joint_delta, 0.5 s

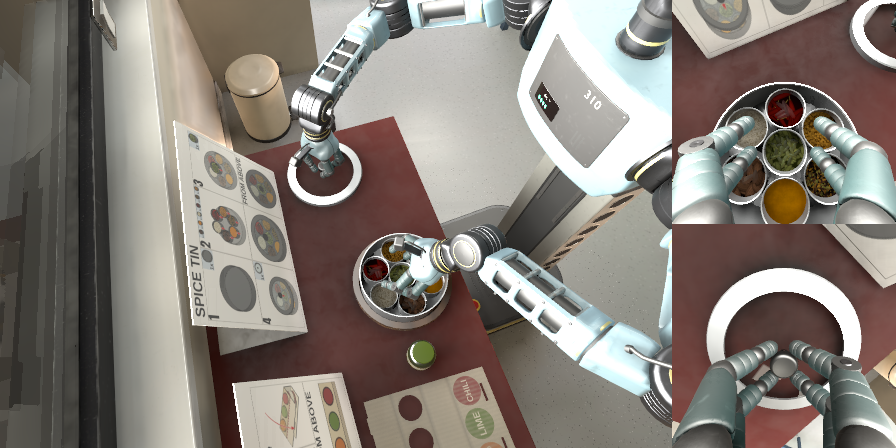R joints 66 43 -72 86 -108 90 -81, 526 -226 38, 0 0 -100, 53 -85 0, 11, tips 19 -14 131, 19 13 131, -19 14 131, -19 -14 131. L joints 93 54 -109 125 -124 52 -40, 470 102 84, 44 -30 -84, -56 -83 0, 60, tips 19 38 131, 19 -38 131, -19 -38 131, -19 38 131. Torso joints 712. Base. Camera 632 345 910, -8 -42 -90, -94 33 -7

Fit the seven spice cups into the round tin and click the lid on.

R500501500501501501500489t500506500i500493500m500498499r500501500 L610685512544687516288501t500501500i500500500m500500500r500500500 B500500500
